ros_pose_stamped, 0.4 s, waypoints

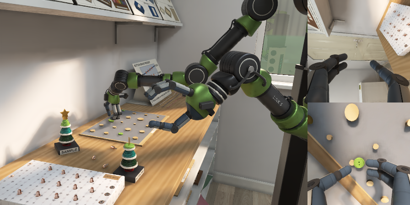R 716 -354 831, 8 -9 -99, -61 78 -12, 30, tips 0 -24 130, 12 23 130, -12 23 131. L 506 337 1093, 96 26 -13, -13 -3 -99, 53, tips 0 35 145, 12 -35 146, -12 -35 146. Base. Camera 512 907 1265, -1 -96 -26, -100 0 4
right_pose: {position: {x: 0.7165, y: -0.3539, z: 0.8307}, orientation: {x: -0.324, y: 0.944, z: -0.057, w: 0.024}}
right_gripper: {position: 0.0297}
right_thumb: {thumb_x: 0.0000, thumb_y: -0.0238, thumb_z: 0.1296}
right_index: {index_x: 0.0115, index_y: 0.0227, index_z: 0.1305}
right_middle: {middle_x: -0.0115, middle_y: 0.0234, middle_z: 0.1307}
left_pose: {position: {x: 0.5065, y: 0.3366, z: 1.0927}, orientation: {x: -0.597, y: 0.457, z: -0.401, w: 0.524}}
left_gripper: {position: 0.0530}
left_thumb: {thumb_x: 0.0000, thumb_y: 0.0354, thumb_z: 0.1453}
left_index: {index_x: 0.0115, index_y: -0.0347, index_z: 0.1464}
left_middle: {middle_x: -0.0115, middle_y: -0.0347, middle_z: 0.1464}
base: {forward: 0.0000, left: 0.0000, turn_left: 0.000}

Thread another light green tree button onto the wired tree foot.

right_pose: {position: {x: 0.7179, y: -0.3555, z: 0.8137}, orientation: {x: -0.324, y: 0.943, z: -0.073, w: 0.031}}
right_gripper: {position: 0.0296}
right_thumb: {thumb_x: 0.0000, thumb_y: -0.0246, thumb_z: 0.1297}
right_index: {index_x: 0.0115, index_y: 0.0226, index_z: 0.1306}
right_middle: {middle_x: -0.0115, middle_y: 0.0232, middle_z: 0.1308}
left_pose: {position: {x: 0.5068, y: 0.3365, z: 1.0926}, orientation: {x: -0.597, y: 0.457, z: -0.401, w: 0.524}}
left_gripper: {position: 0.0533}
left_thumb: {thumb_x: 0.0000, thumb_y: 0.0358, thumb_z: 0.1453}
left_index: {index_x: 0.0115, index_y: -0.0343, index_z: 0.1462}
left_middle: {middle_x: -0.0115, middle_y: -0.0343, middle_z: 0.1462}
base: {forward: 0.0001, left: -0.0001, turn_left: 0.000}
